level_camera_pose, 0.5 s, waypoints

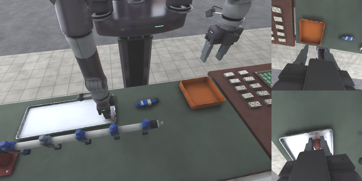R -147 572 318, 0 100 -1, 18 -1 -98, 27. L 295 336 435, 0 100 -1, -99 0 -16, 56. Base. Camera 1390, -1 78 63, 100 2 0
R463643330500600499518499402027 L574584359500600499401500484056 B500500500

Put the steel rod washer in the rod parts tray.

R463643330500600499518499402042
